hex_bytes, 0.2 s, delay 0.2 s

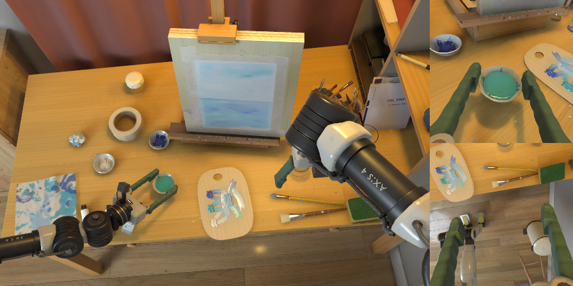R 150 880 332, 0 100 0, 100 0 6, 124. L -243 1175 440, 60 43 68, 75 0 -66, 66. Camera 1967, -7 90 44, 100 7 0

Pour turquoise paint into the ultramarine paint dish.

80080080080080080000084E6C98937F87BA7FE800
